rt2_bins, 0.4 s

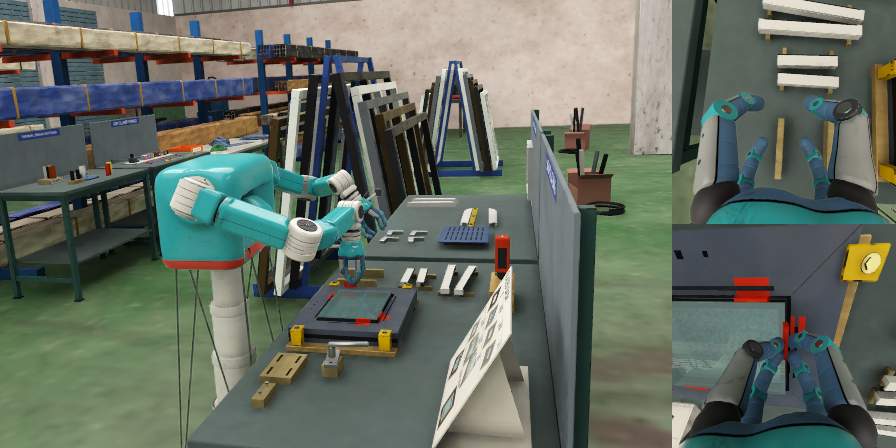R 407 10 98, 0 -9 -100, 76 65 -6, 7, tips 0 -8 124, 14 0 124, 0 13 123, -9 0 123. L 442 339 177, 58 -1 -81, 57 -70 42, 60, tips 0 37 123, 37 0 123, 0 -36 123, -37 0 123. Base. Camera 772 -1847 712, -21 95 -22, 98 20 -5

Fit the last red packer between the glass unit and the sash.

0 129 129 126 142 135 135 255 128 128 128 127 128 127 128 128 128 128 128 128 128 128 128 128 128 128 134 128 128 128 128 128 128 128 128 128 128 128 128 128 128 128
